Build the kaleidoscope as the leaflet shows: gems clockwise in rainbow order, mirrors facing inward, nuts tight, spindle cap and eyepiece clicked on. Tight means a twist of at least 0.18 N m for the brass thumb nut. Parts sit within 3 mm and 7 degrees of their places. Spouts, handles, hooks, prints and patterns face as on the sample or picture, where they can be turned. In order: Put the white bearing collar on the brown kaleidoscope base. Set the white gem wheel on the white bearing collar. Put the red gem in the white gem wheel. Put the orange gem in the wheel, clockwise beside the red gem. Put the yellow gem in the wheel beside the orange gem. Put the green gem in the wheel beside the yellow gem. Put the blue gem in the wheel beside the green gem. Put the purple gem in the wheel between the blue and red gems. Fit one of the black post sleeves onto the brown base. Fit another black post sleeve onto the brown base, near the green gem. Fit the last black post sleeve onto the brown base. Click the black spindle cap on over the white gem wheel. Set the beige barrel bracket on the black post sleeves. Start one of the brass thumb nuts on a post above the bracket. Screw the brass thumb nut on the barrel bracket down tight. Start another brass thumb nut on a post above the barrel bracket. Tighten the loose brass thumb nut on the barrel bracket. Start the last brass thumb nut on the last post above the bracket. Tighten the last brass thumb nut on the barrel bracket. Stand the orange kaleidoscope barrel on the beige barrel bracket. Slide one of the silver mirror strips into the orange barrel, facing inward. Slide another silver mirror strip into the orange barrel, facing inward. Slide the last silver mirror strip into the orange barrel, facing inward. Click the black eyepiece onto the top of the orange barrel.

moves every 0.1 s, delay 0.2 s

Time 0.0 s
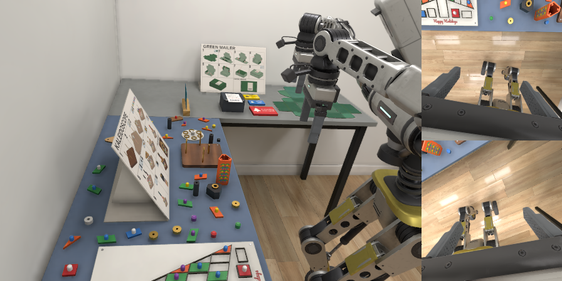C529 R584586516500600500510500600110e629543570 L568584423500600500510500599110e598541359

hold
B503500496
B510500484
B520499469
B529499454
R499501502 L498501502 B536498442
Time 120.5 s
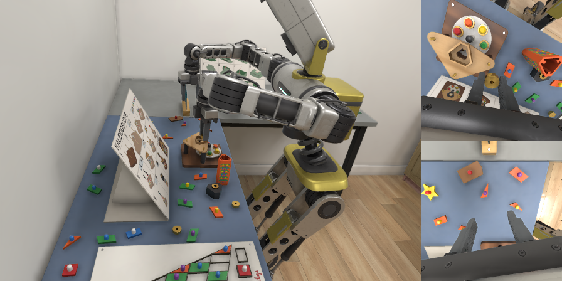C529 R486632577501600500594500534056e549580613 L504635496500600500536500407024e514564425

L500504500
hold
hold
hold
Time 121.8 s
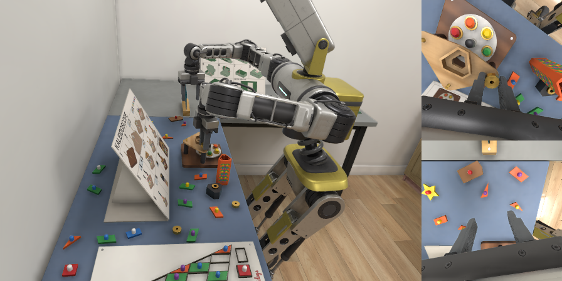C529 R486632577501600500594500534056e549580613 L505646497500600500541500409024e513570429

hold
hold
L500501500500521500500
L500501500500542500500
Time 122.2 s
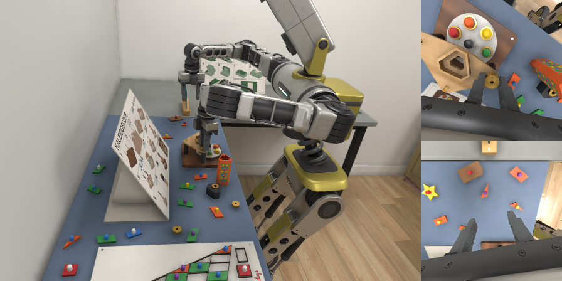C529 R486632577501600500594500534056e549580613 L505647497500600500541500409024e513571429

L500501500500551500500
L500501500500552500500
L499501500500552500500
L499501500500552500500
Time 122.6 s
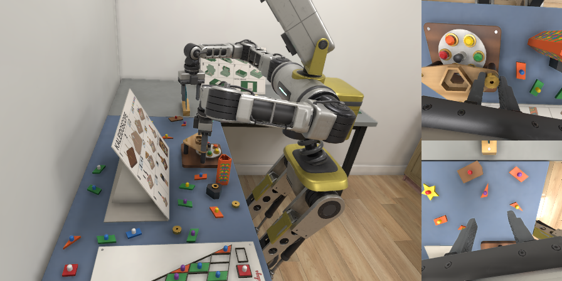C529 R486632577501600500594500534056e549580613 L505647497500600500483500401024e512572428

L499501500500552500500e500501499
L499501500500552500500
L499501500500552500500
L499501500500552500500
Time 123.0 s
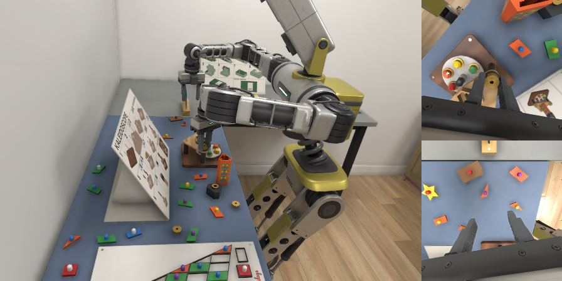C529 R486632577501600500594500534056e549580613 L505647497500600500420500440024e512573428

L499501500500552500500
L499501500500552500500
L499501500500552500500
L499501500500552500500
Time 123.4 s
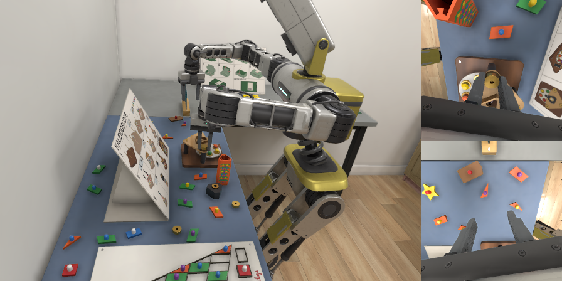C529 R486632577501600500594500534056e549580613 L505647497500600500401500513024e512574428

L499501500500552500500
L499501500500552500500
L499501500500552500500
L499501500500552500500
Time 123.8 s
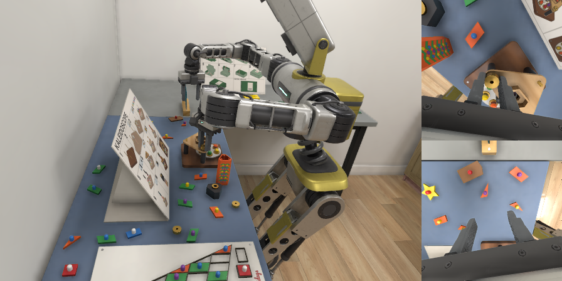C529 R486632577501600500594500534056e549580613 L505647497500600500437500578024e512576427

L499501500500552500500e500499500
L499501500500552500500
L499501500500552500500
L499501500500552500500
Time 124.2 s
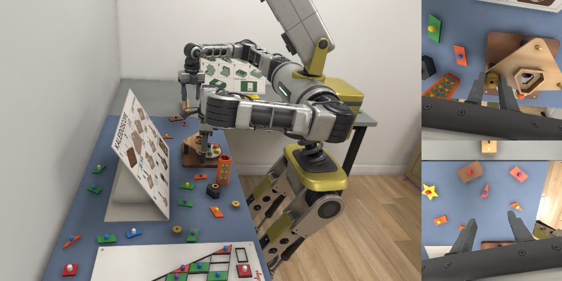C529 R486632577501600500594500534056e549580613 L505647497500600500509500600024e512576427

L499501500500552500500
L499501500500548500510
L499501500500531500508
hold
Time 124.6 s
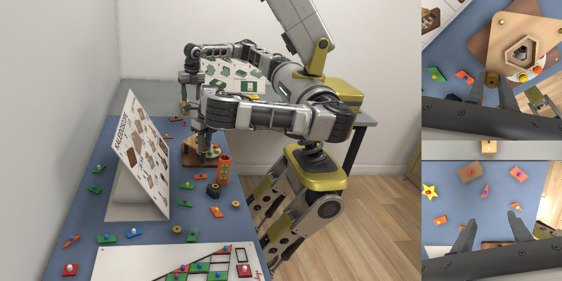C529 R486632577501600500594500534056e549580613 L505648497500600500575500566026e512577427

hold
L500500500500496500500
L500500500500478500500
L500500500500458500500
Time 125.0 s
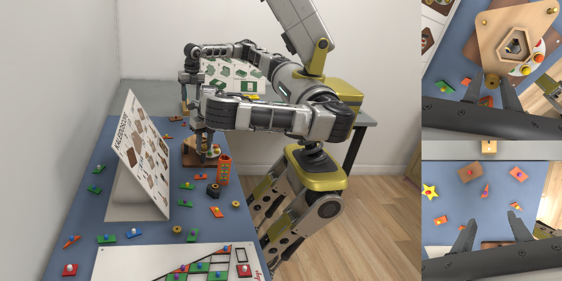C529 R486632577501600500594500534056e549580613 L504648497500600500586500552032e512577427

L500500500500448500500
L500500500500446500500
L500500500500446500500e500496501
L500500500500446500500
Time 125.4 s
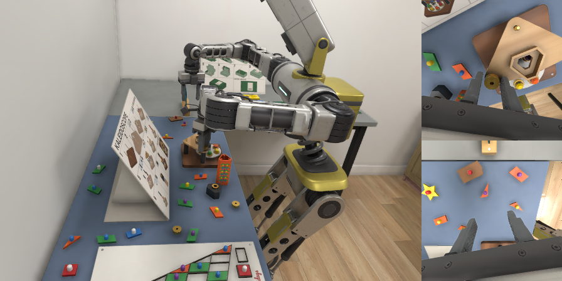C529 R486632577501600500594500534056e549580613 L504648497500600500540500592032e512577427

L500500500500446500500
L501500500500446500500
L500500500500446500500
L500500500500446500500e500497501
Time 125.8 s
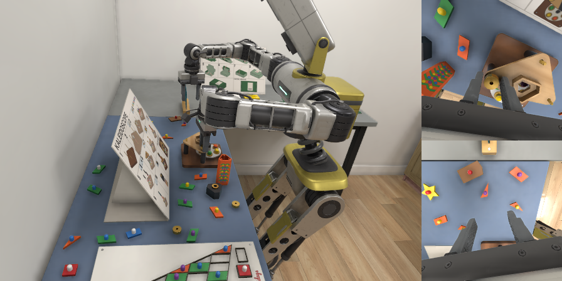C529 R486632577501600500594500534056e549579613 L504648497500600500462500592032e512576427

L500500500501446500500
L500500500501446500500
L500500500500446500500
L500500500500446500500e501494501
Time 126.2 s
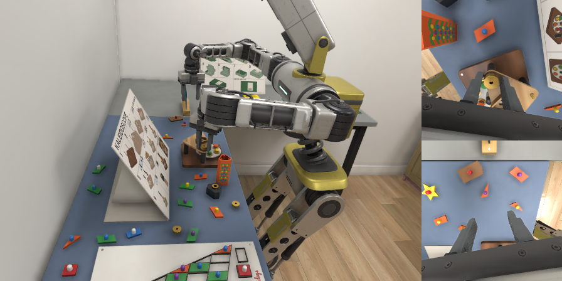C529 R486632577501600500594500534056e549579613 L504648497500600500407500536032e512575427

Re500503499 L500500500500446500500
L501500500500446500500
L500499500500446500500
L500500500500446499500
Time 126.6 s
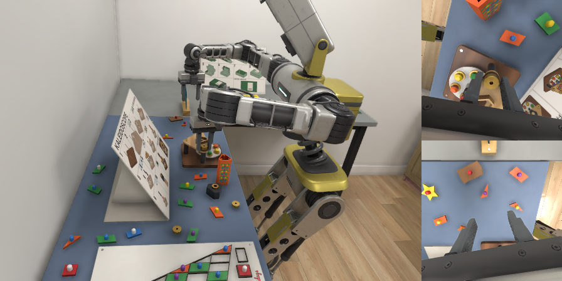C529 R486632577501600500594500534056e549580613 L504648497500600500409500458032e512573428

L499500500500446500500
L500500500500446500500
L501500500500446500500
L500500500500446500500
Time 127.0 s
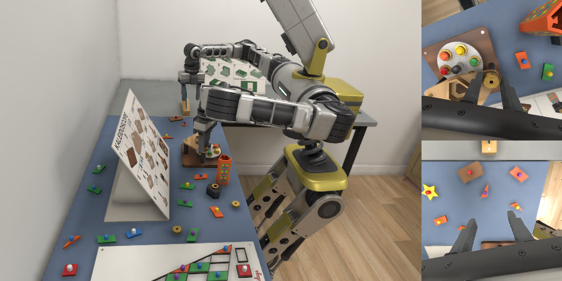C529 R486632577501600500594500534056e549580613 L504648497500600500468500405032e512572428

L500500500500446500500
L500500500500446500500
L500500500500446500500
L500500500500450500500
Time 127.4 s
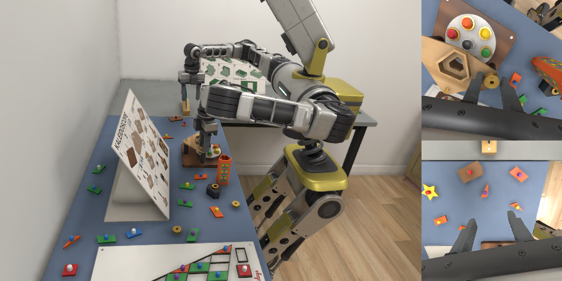C529 R486632577501600500594500534056e549580613 L505648497500600500546500411032e513571429

L500500500500468499500
hold
hold
L500500500500500500482
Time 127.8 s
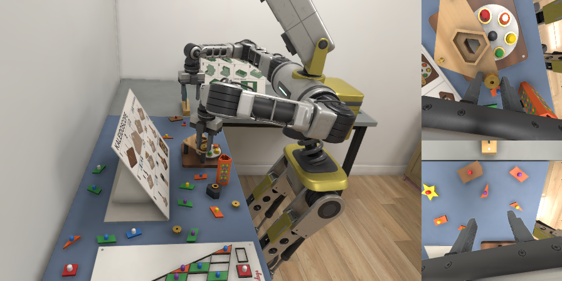C529 R486632577501600500594500534056e549580613 L504648497500600500587500451032e513569429

hold
hold
hold
L500500500500504501500
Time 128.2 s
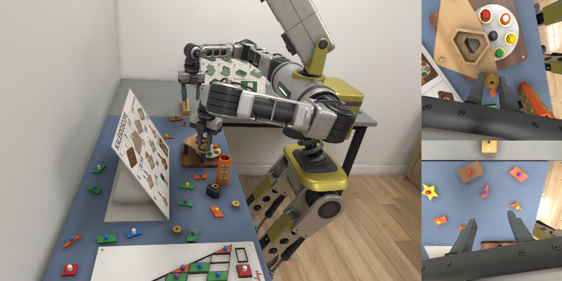C529 R486632577501600500594500534056e549580613 L505648497501600500587499452025e513570429

L500500500500523501500
L500500500500543500500
L500500500500552500500
L500500500500553500500
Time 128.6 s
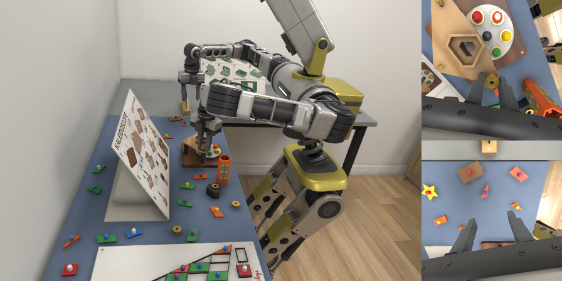C529 R486632577501600500594500534056e549580613 L505648497500600500574500433025e513570429

L500500500501554500500e500501499
L500500500501554500500
L500500500500554500500
L500500500500554500500
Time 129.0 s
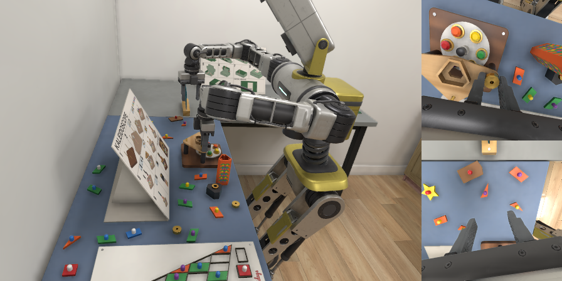C529 R486632577501600500594499534056e549580613 L505648497500600499503499400025e513571429

L500500500501554500500
L500500500501554500500
L500500500500554500500
L500500500500554500500
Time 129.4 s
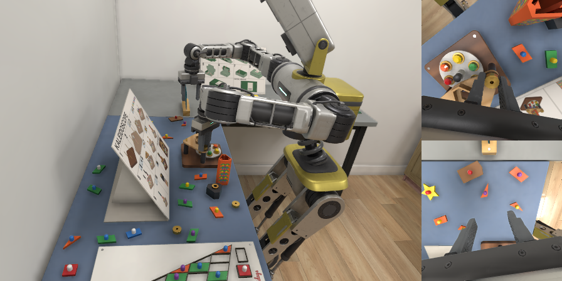C529 R486632577501600500594500534056e549580613 L505648497500600499430500428025e512573428

L500500499500554500500
L499500499500554500500
L499500499500554500500
L499500499500554500500
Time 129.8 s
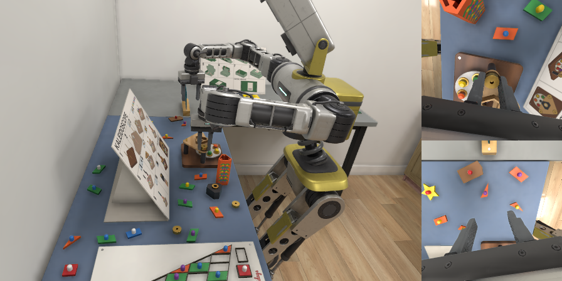C529 R486632577501600500594500534056e549580613 L505648497500600500400500501025e512575428

L499500499500554500500
L499500499500554500500
L499500499500554500500
L499500500500554500500
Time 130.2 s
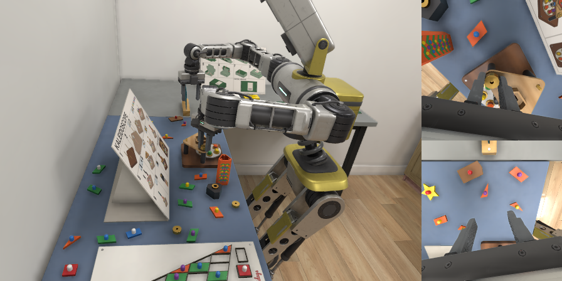C529 R486632577501600500594500534056e549580613 L505648497500600500431500573025e512576427

L499500500500554500500e500499501
L499500500500554500500
L499500500500554500500
L499500500500554500500
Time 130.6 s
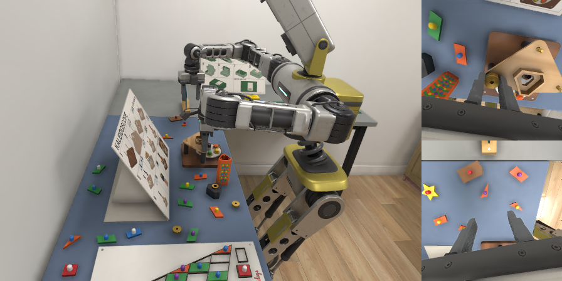C529 R486632577501600500594500534056e549580613 L505648497500600500505500600025e512577427

L499500500500554500500
L499500500500550500500
L499500500500531500500
L499500500500511500500
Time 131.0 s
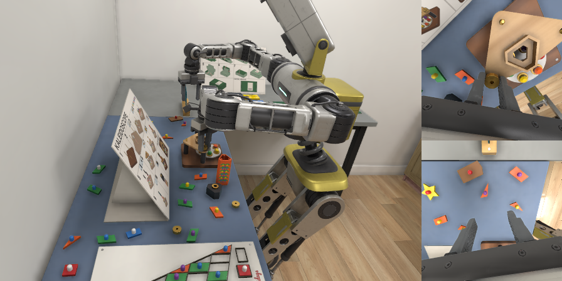C529 R486632577501600500594500534056e549580613 L505648497500600500575500566025e512577427

hold
hold
L499500500500500500510
L499500500500500500508
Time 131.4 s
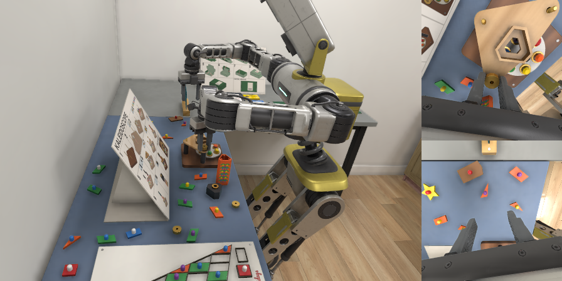C529 R486632577501600500594500534056e549580613 L505648497500600500586500551025e512578427

hold
hold
L501500500500496500500
L500500500500477500500
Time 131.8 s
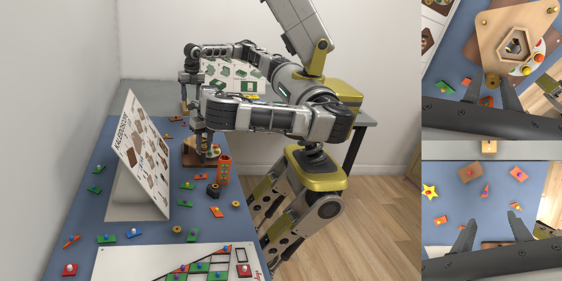C529 R486632577501600500594500534056e549580613 L504648497500600500586500551033e512578427

L500500500500457500500
L500500500500448500500
L500500500500447500500e500495502
L500500500500446500500
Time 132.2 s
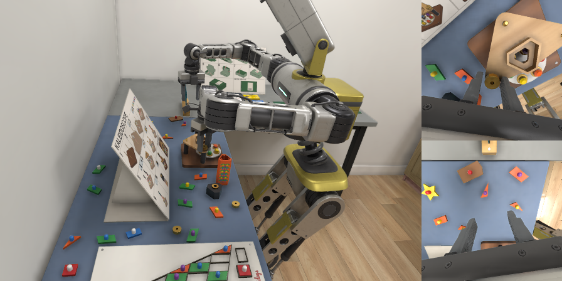C529 R486632577501600500594500534056e549580613 L504648497500600500557500582033e512578427

L500500500500446500500
L501501500500446500500
L500500500500446500500
L500500500500446500500
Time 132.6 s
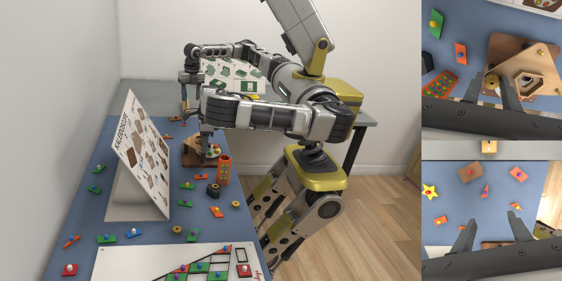C529 R486632577501600500594500534056e549580613 L504648497500600500481500598033e512576427

L500500500500446500500
L500500500500446500500
L500500500500446500500e500496502
L500500500500446500500
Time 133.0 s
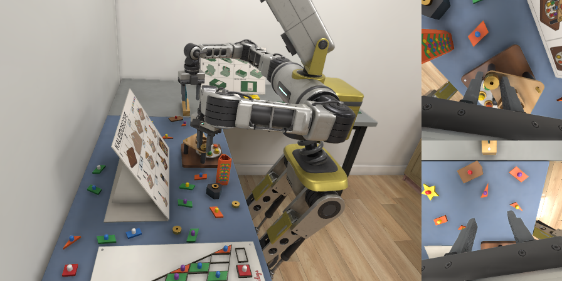C529 R486632577501600500594500534056e549580613 L505648497500600500416500554033e512576427

L500500500500446500500
L500500500500446500500
L500500500500446500500
L500500500500446500500
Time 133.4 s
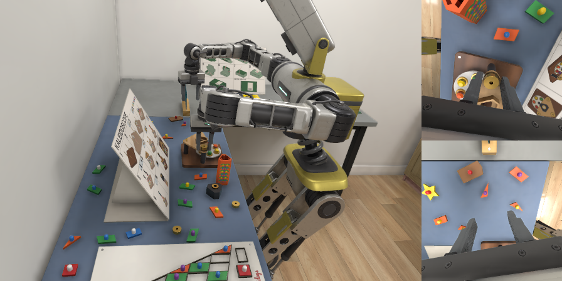C529 R486632577501600500594500534056e549580613 L504648497500600500403500477033e512575428

L500500500500446500500e501493500
L500500500500446500500
L500500501500446500500
L500500500500446500500
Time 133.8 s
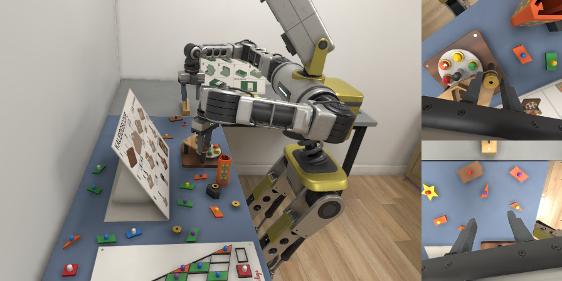C529 R486632577501600500594499534056e549580613 L504648497500600500449500414033e512573428

L500500500500446500500
L500500500500446500500
L500500500500446500500
L500500500500446500500
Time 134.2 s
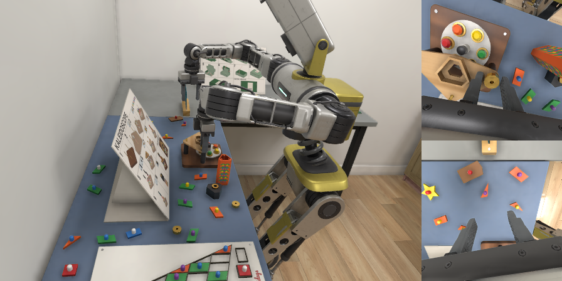C529 R486632577501600500594500534056e549580613 L504648497500600500527500404033e513571429

L500500500500450500500
L501500500500468500500
hold
hold
